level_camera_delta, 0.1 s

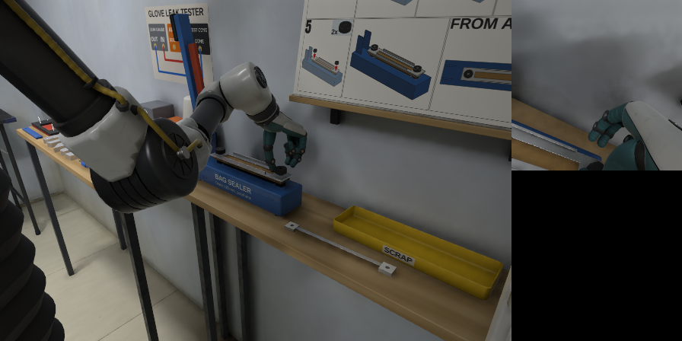R 53 317 737, 0 100 0, 81 0 58, 34, tips 17 21 125, 24 70 125, 6 71 125, -10 40 66, -21 39 59. Base. Camera 424, -1 41 91, 100 3 0

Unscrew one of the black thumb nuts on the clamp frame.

R513501473500500500499t498501500i500501500m500500500r500500501l500500500 B500500501
